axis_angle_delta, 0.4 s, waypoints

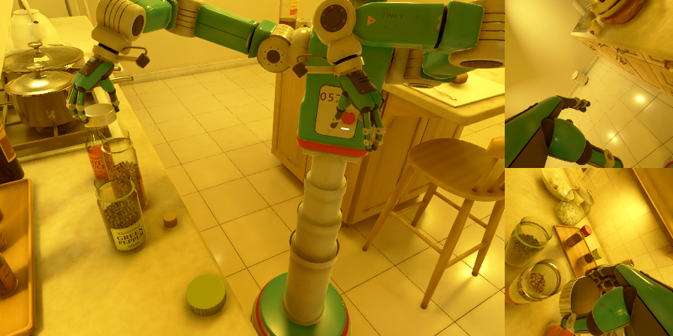R 345 -398 195, 0 0 -100, 89 -46 0, 47, tips 10 2 82, 13 58 83, 2 60 82, -8 58 80, -18 55 72. L 306 26 208, 0 0 -100, -64 -76 0, 63, tips 10 8 81, 16 -69 82, 4 -70 83, -7 -27 44, -15 -25 40. Camera 777 2 463, -78 -22 -59, -29 96 2

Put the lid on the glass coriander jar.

right position: 1.1 2.2 -0.1; gripper: 3.2; thumb: 0.0 1.3 0.0; index: 0.0 -0.6 0.0; middle: 0.0 -0.5 -0.1; ring: 0.0 -0.3 0.0; little: 0.0 0.1 0.0
left position: 0.0 0.0 0.0; thumb: 0.0 0.0 0.0; index: 0.0 0.0 0.0; middle: -0.1 0.0 0.0; little: 0.0 0.0 0.1
